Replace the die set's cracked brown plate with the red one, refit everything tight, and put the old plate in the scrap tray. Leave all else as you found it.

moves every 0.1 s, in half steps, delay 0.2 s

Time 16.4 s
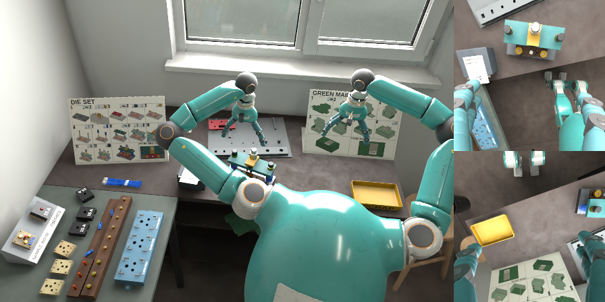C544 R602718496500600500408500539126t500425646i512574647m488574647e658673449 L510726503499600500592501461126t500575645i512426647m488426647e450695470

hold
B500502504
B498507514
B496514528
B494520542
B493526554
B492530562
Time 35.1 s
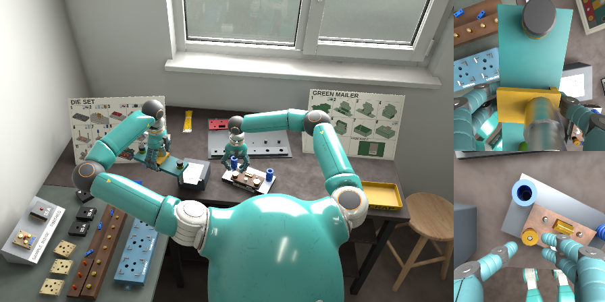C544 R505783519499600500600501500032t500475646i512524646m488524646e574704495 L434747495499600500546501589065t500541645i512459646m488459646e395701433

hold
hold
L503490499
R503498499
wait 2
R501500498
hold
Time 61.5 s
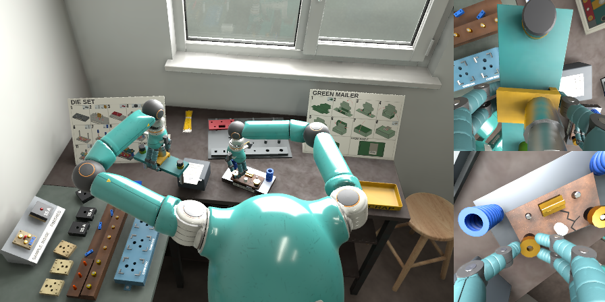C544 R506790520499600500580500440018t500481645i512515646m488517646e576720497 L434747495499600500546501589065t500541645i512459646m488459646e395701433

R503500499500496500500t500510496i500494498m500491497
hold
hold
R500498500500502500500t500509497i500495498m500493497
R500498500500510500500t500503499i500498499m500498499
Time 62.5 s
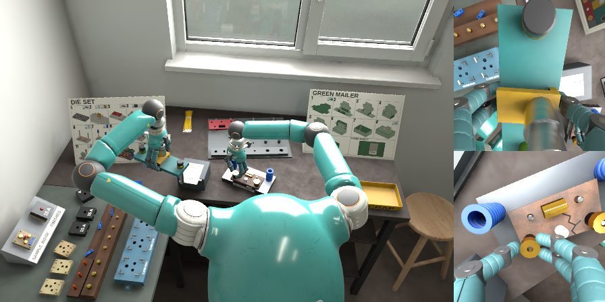C544 R506790520499600500555500417024t500478645i512518646m488519647e577719497 L434747495499600500546501589065t500541645i512459646m488459646e395701433

R503498497500614500500i500503500m500503500e502492501
R503498497500612500500
R503498499500612500500i500503500e500494500
R503500499500612500500
R503498499500614500500e496490500
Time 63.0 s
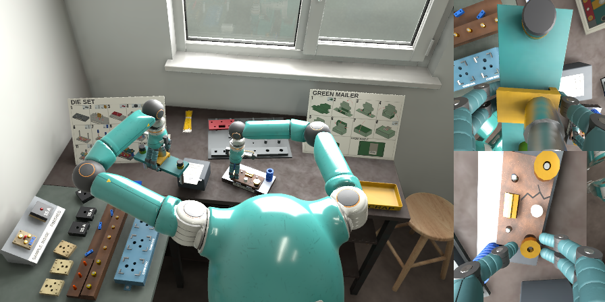C544 R507790519499600500456500410029t500476645i512522646m488523647e577718497 L434747495499600500546501589065t500541645i512459646m488459646e395701433

R502500496498614499500
R500498496500612500500
R500500496500614500500e500496500
R500498496500614500500
R499498497500614500500e498492499
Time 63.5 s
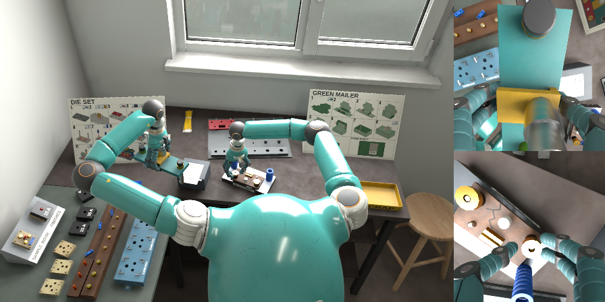C544 R507790519499600500400499493030t500476645i512523646m488523647e577716497 L434747495499600500546501589065t500541645i512459646m488459646e395701433

R499500497500612500500
R499500497500612500500e496488498
R499500497500614500500
R498498499500612500500
R500500500500614500500e494492499
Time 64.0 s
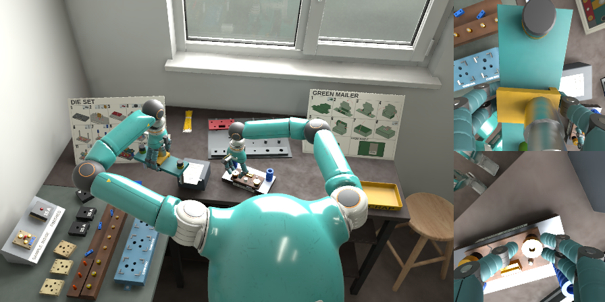C544 R506790519499600500443500582030t500476645i512523646m488523647e576714497 L434747495499600500546501589065t500541645i512459646m488459646e395701433

R500498500500612500500
R497498501500614500500
R497500501500614500500e492490499
R499500502500612500500
R502498501500614500500
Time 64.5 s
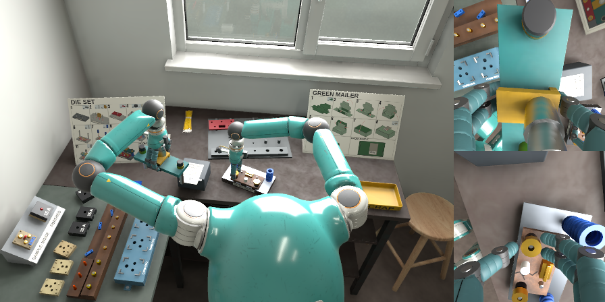C544 R505790519499600500543500591030t500476645i512523646m488523647e574712497 L434747495499600500546501589065t500541645i512459646m488459646e395701433

R502498501500612500500e496490498
R502498501500614500500
R500498500500604500500
R502500501500568500500e496490498
hold
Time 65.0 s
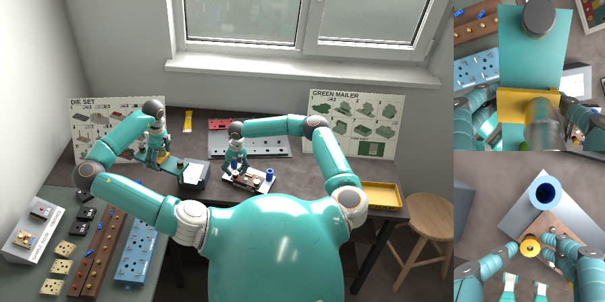C544 R505790519499600500599501511030t500476645i512523646m488523647e574710496 L434747495499600500546501589065t500541645i512459646m488459646e395701433

hold
hold
R501500498t500504501i500496501m500495500
R502500496498498499500
R502500496498492499500t500505500i500496500m500495500
R501500498500482500500t500506500i500494500m500495500
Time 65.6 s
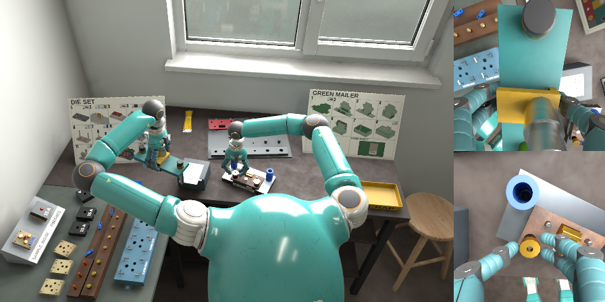C544 R506790519499600499600501501024t500479646i512520647m488519647e573709496 L434747495499600500546501589065t500541645i512459646m488459646e395701433

R501500498502452501500t500501500i500494500m500495500
R501498498500420500500i500495500m500499500
R501498498500398500500t500506498i500497499m500497499e502508501
R501500498500390500500t500513495i500494497m500493497
R501498498499386502500t500518492i500489495m500488495
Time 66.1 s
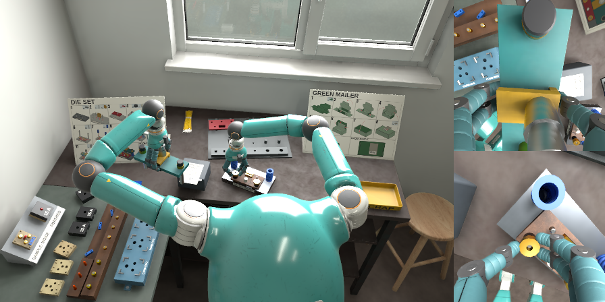C544 R506790519500600499586500551020t500480646i512517647m488517647e574711496 L434747495499600500546501589065t500541645i512459646m488459646e395701433

R501498498499386502500t500518493i500488495m500488495e504508502
R501498498501386503500m500488495
R502496496502388501500t500512496i500492497m500492497
R503496497500388500500m500491497e506504501
R503498499500388500500i500491497
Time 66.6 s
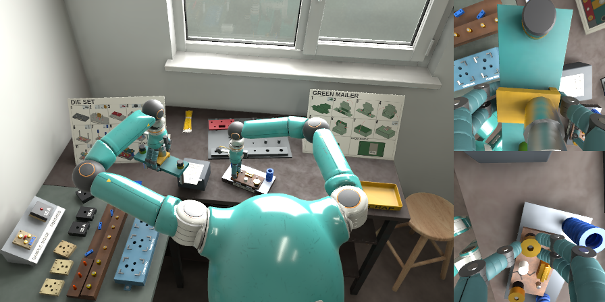C544 R506790519500600500488500599017t500483645i512517647m488517647e575714497 L434747495499600500546501589065t500541645i512459646m488459646e395701433

R501498498500388500500i500490496
R503496499499386502500i500490497e499504502
R503498499497386501500t500512495i500490496m500490496
R502496496500386500500t500514495i500489496m500488496
R502496496500386500500t500515493i500487495m500487495
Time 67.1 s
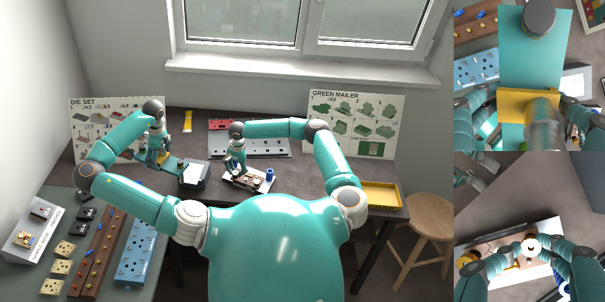C544 R506790519499600499413500549017t500483645i512517647m488517647e576715497 L434747495499600500546501589065t500541645i512459646m488459646e395701433

R503496497500388500500t500516493i500487495e502502501
R502496496500388500500m500486495
R502496496500386500500
R502496496500386500500e500502500
R503496497500386500500
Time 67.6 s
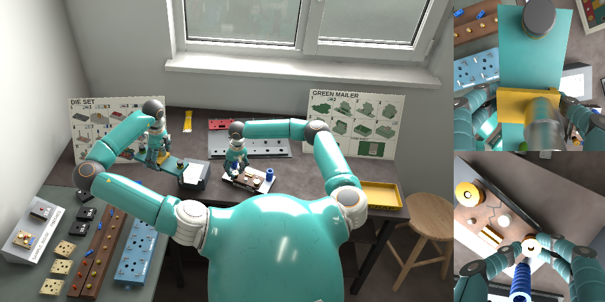C544 R506790520500600500413500450017t500483645i512517646m488517647e577717497 L434747495499600500546501589065t500541645i512459646m488459646e395701433

R503496497500386500500
R503496497498388499500e500500500
R503496497498388499500
R503496499500386500500
R503496499500386500500e498500499
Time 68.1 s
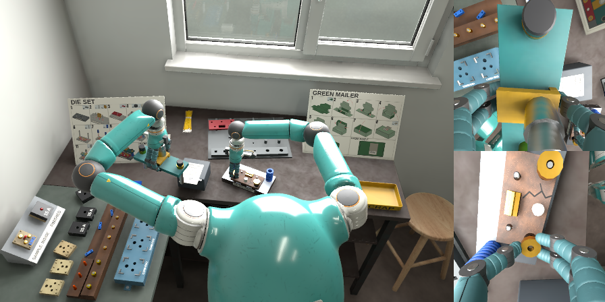C544 R506790520499600499500499400017t500482645i512516646m488516647e576718497 L434748495499600500546501589065t500541645i512459646m488459646e395701433

R503496499500386500500
R503498499500388500500
R501500498500396500500e500502500
R501500498500432500500
hold
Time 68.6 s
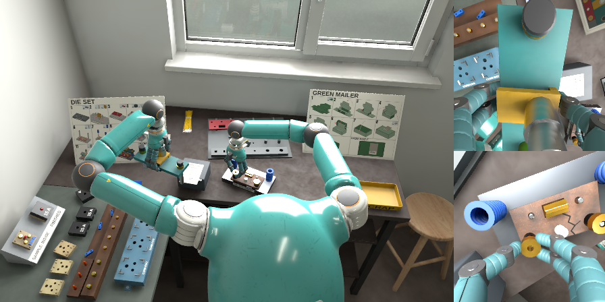C544 R506789520500600499585500448017t500482645i512516646m488516647e576719497 L434748495499600500546501589065t500541645i512459646m488459646e395701433

Rt500514495i500490496m500489496
R503500499t500511496i500492497m500491497
R503498499500502500500
R503486499500516500500
R499476497500534500500
